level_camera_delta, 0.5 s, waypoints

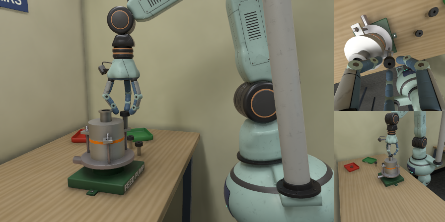R -126 153 764, 0 100 0, 90 0 44, 37, tips 0 -27 147, 23 13 147, -22 13 147. Base. Camera 356, 0 20 98, 100 0 0

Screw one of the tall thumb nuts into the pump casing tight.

R500498500500368500501t500499500i500500500m498501500 B500500500
